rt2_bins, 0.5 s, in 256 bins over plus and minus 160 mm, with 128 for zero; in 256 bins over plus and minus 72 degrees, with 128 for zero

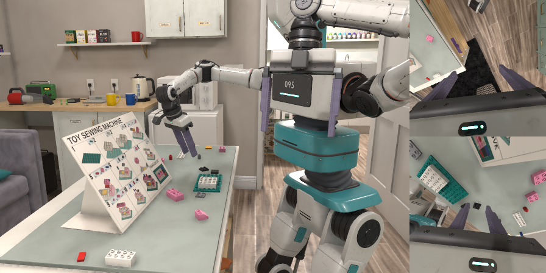R 378 -323 926, -37 -11 -92, 29 -96 0, 49. L 353 313 1145, 15 13 -98, -68 73 0, 128. Base. Camera 795 886 1303, -36 -90 -24, -93 37 -2

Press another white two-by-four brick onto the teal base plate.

0 166 35 119 128 128 202 158 128 128 128 128 128 128 0 128 128 128
